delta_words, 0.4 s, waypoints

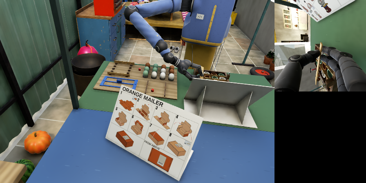R 475 677 1154, 89 42 -19, -41 91 8, 0, tips 0 -11 176, 15 11 177, -15 9 177. Base. Camera 1604, 2 59 81, 100 -3 0

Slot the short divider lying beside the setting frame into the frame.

R right 68 up 12 away 13 tipaway 6 ccw 2 tipleft 24t500518491i500486494m500488494 B500500500
